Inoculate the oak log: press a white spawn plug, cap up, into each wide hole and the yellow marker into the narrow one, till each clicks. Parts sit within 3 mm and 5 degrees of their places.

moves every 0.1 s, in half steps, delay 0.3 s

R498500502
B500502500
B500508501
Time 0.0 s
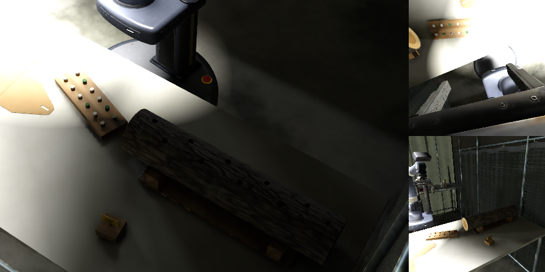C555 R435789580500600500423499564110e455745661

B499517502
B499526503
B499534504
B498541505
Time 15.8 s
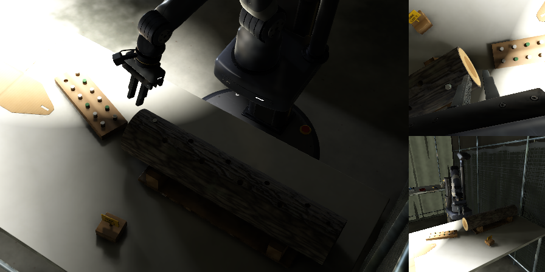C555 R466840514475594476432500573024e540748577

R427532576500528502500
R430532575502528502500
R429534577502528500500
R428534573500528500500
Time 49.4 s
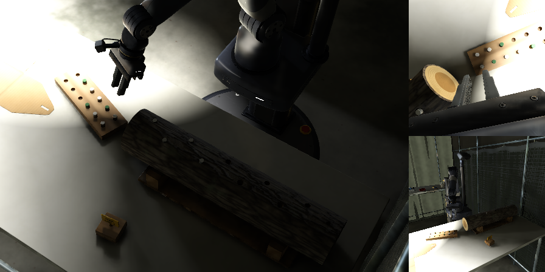C555 R453846527471594482450501586024e533750578

R441558556500510502500
R453564545
R472554529
R490538512
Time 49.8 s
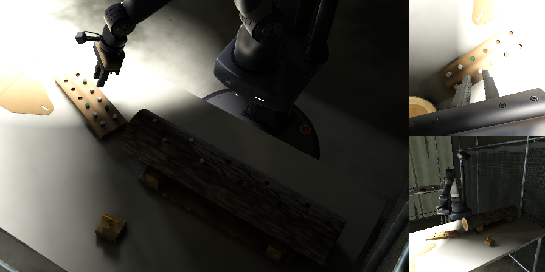C555 R437857543469594488466501594024e521754578

R500518502
hold
hold
hold
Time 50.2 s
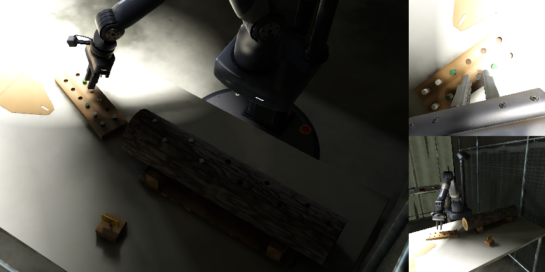C555 R430869550468594489467500595024e512760578

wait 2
R502500500
hold
R502498500
R502498500
hold
R500502500
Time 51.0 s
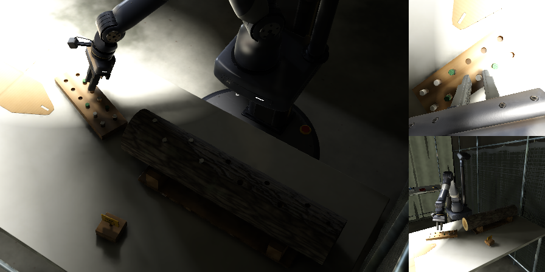C555 R431870549468594489467500595024e511760577

R500508502
R500514502
R500520502
R502520500
R502516500
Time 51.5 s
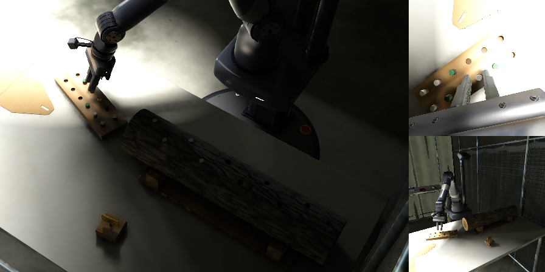C555 R431870549468594489467500595024e511760577

R500510500
hold
hold
R502498502500500500476
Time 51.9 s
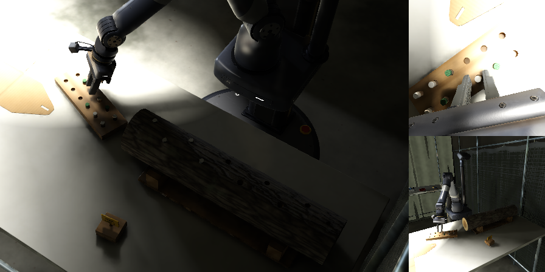C555 R431875549468594489467500595024e509762576

hold
hold
hold
hold
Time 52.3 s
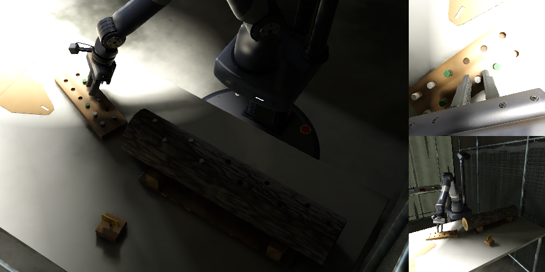C555 R431875549468594489467500595022e509762576

hold
R500496500
R500486500
R502468500
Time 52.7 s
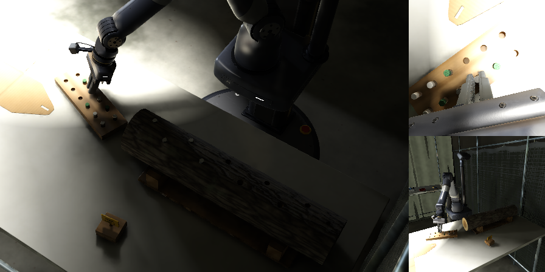C555 R431875549468594489467500595011e509762576

R507440496
R518418488500498500500
R537416473500488500500
R554426459500480500500
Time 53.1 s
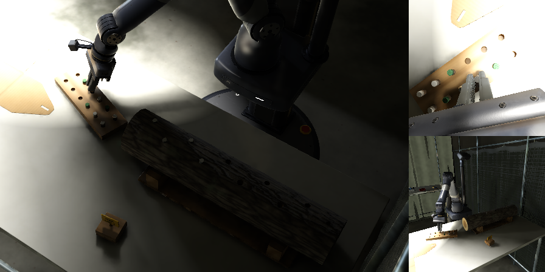C555 R431870549468594489467500595011e510760577

R568438448500476500500
R577450442500472500500
R579456440500472498500
R578458438500474498500
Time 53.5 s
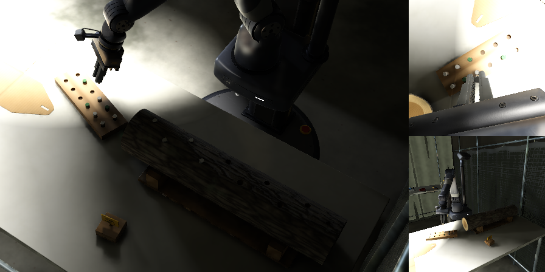C555 R440853542468594486458500591011e523753579

R578458438500474498500
R579458440500474500500
R581456439498472500500
R581458439498472498500
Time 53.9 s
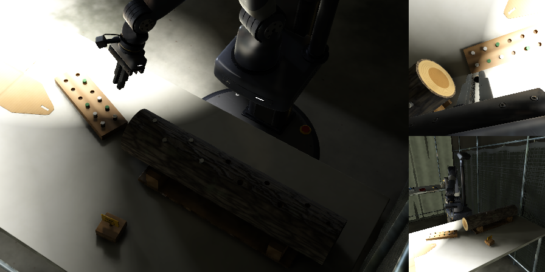C555 R457843528472594480440499580011e536749580

R580464437500472498500
R580470437500474498500
R584480436500474500500
R584492436500474500500
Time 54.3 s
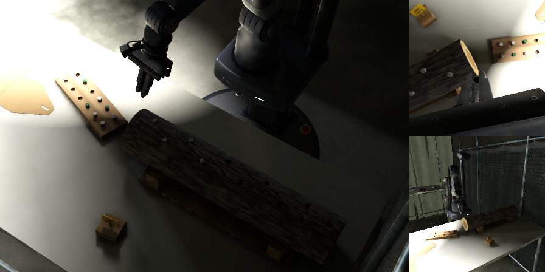C555 R474834514477594474425500566011e545746582

R584502434500472498500
R586510434500472498500
R586514434498474498500
R584516434498474498500
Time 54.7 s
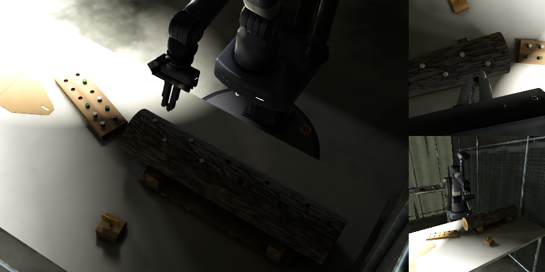C555 R493830499482594471413499550011e550746581

R584516434500474500500
R584516434500476500500
R578516438498484498500
R572514445
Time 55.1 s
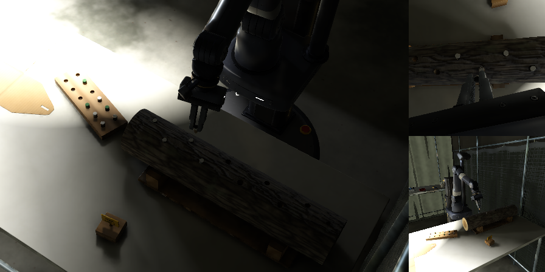C555 R511834484489594468405500531011e550747576

R551510462
R530506477
R512500489
R504498499
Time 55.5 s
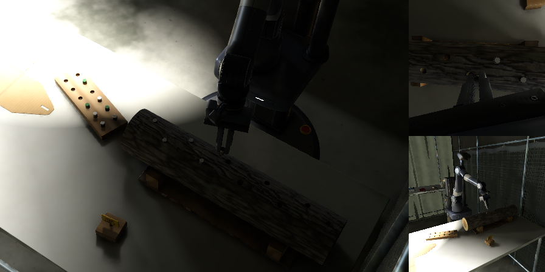C555 R528837470492594467402500522011e552749567

hold
hold
hold
hold
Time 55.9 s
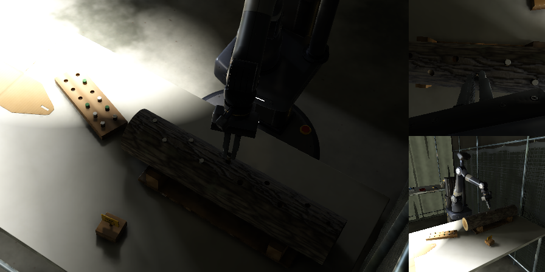C555 R531838468493594466402500522011e552750565

R497500503
hold
hold
R498498502
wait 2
R500504502
R500510502
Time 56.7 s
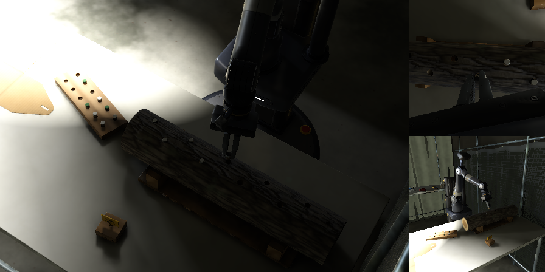C555 R530838468493594466402500522011e552750565

R500514502
R498514500
R498512500
R500512502
R500514502
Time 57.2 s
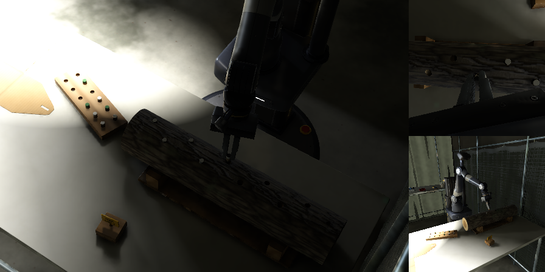C555 R531840468493594466402500522011e552750564

R498512502500500500510
R498506502500500500508
hold
hold
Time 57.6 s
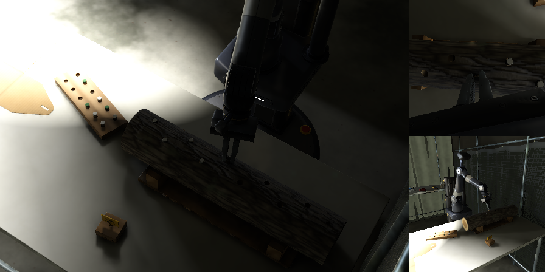C555 R531843468493594466402500522011e552750563

R500498500
R497492497
R497488495
hold
hold
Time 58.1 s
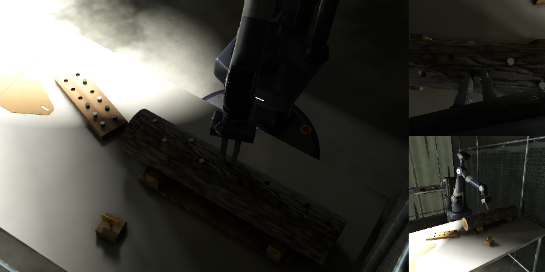C555 R531844468493594466402500522019e552751562

R500498502500500500482
hold
hold
hold
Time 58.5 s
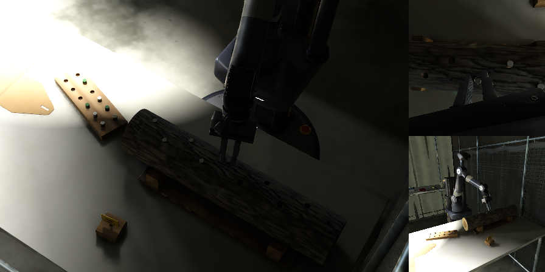C555 R530843467493594466402500522019e552751562

R498500502
R498510502
R498522502
R498524500
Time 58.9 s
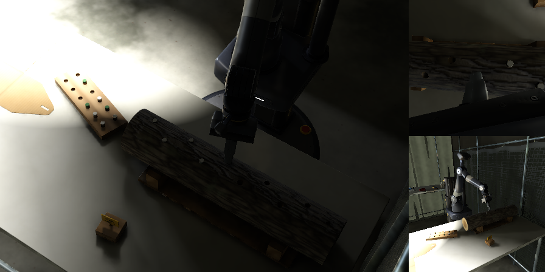C555 R530842467493594467402500522000e552751562

R500528502
hold
hold
hold
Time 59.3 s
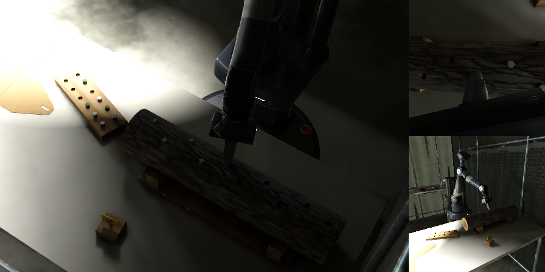C555 R530844467493594466402500522000e551751561

R500514502
R498500502504500499524
R493482508
R483466514
R460468531500504500500
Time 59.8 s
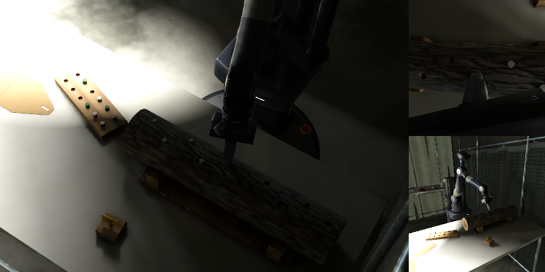C555 R530844467492594466402500522000e551751561

R437482549500508500500
R421492560500516500500
R418496565500524500500
R416496566500528500500
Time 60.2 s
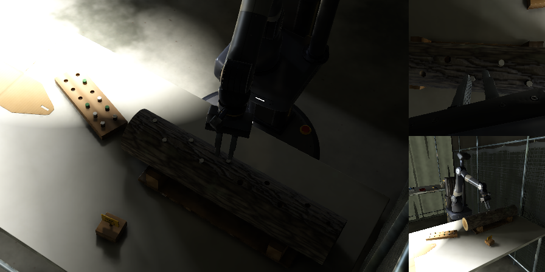C555 R526839471492594467403500523024e551750565

R414496566500528500500
R416498564500528500500
R416498566500528502500
R414496564500528502500
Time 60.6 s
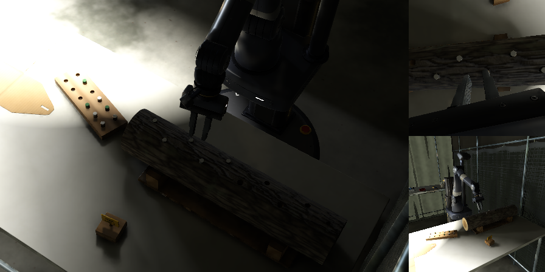C555 R508838485487594468408500538024e549748573

R414496566500530500500
R414500566500530500500
R418502563502528502500
R418510563502528502500
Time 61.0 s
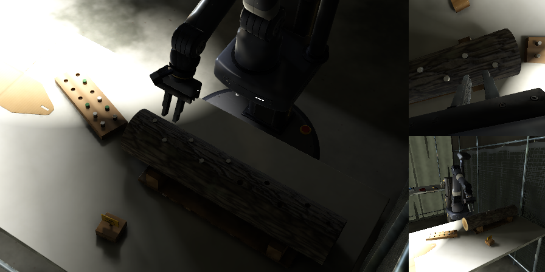C555 R490837499481594471418501557024e547747578

R418520563500528502500
R419530561500528500500
R421540560500528500500
R425548558500530502500
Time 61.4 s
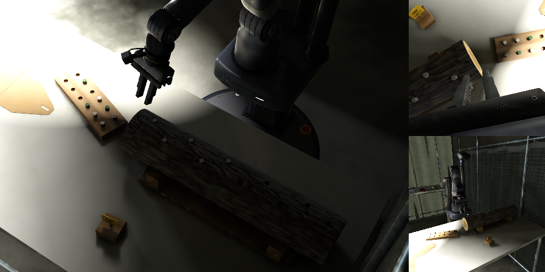C555 R471838514475594477432500574024e543747579

R428554555500528502500
R432558552500520502500
R436560551500512500500
R444566543500506500500
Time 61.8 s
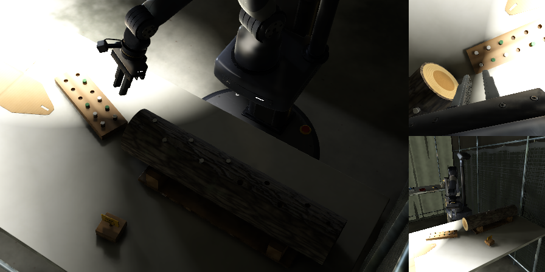C555 R454847528471594483450501587024e534750578

R458568532
R478556519
R492534508
R498516502
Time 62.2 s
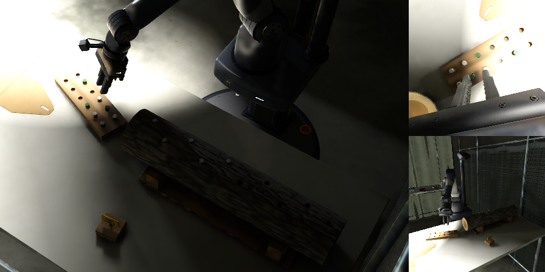C555 R440861539469594486460501592024e521755576

hold
hold
R502498502
R502500502
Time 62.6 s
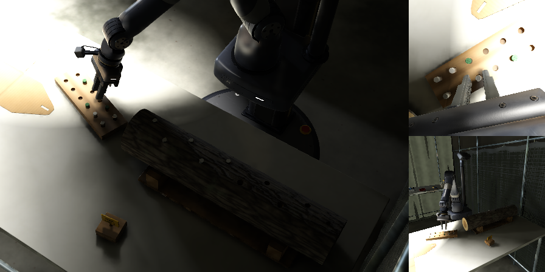C555 R437869541469594486460501592024e514759575

R502504502
R500510500
R500518500
R500522500
R502518502
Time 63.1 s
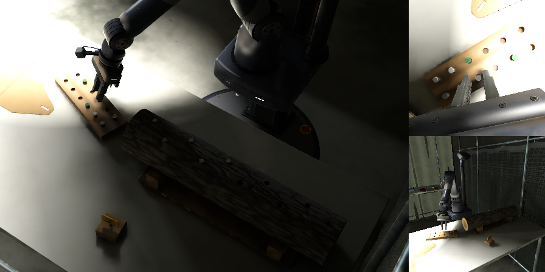C555 R437870541469594486460501592024e514759575

R502514502
hold
hold
hold
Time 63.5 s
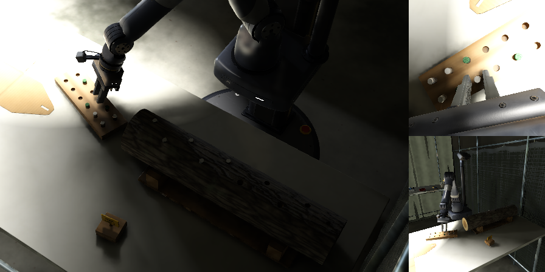C555 R437875541469594486460501592024e512760574

R500498500500502500476
hold
hold
hold
hold
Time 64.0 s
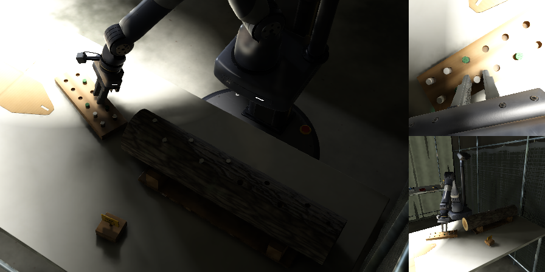C555 R437875541469594486460501592024e512761574

hold
hold
hold
R500492502
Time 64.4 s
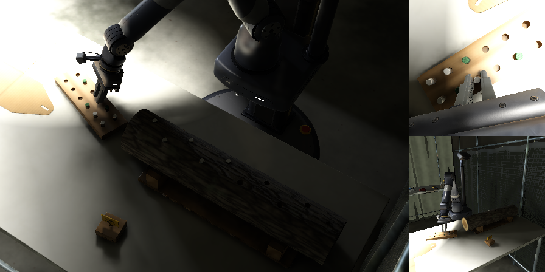C555 R437875541469594486461500592012e512761573

R500476502
R505450497
R512424491
R526410480500494500500
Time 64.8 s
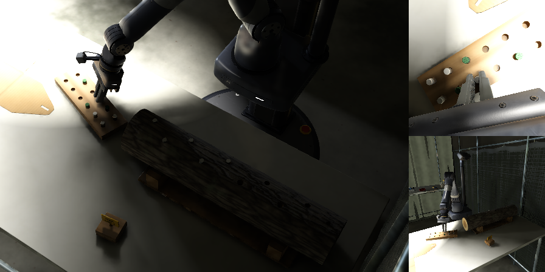C555 R437875541469594486461500592011e512760574

R547414463500482500500
R563424449500474500500
R571436441500474500500
R574444438500474500500
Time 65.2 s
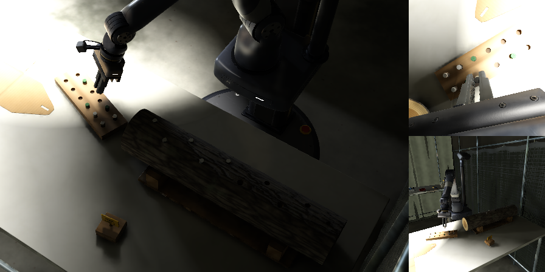C555 R440860539469594486459500591011e521755576

R576446436500474498500
R578446436500472498500
R578448436500472498500
R578454436500474500500
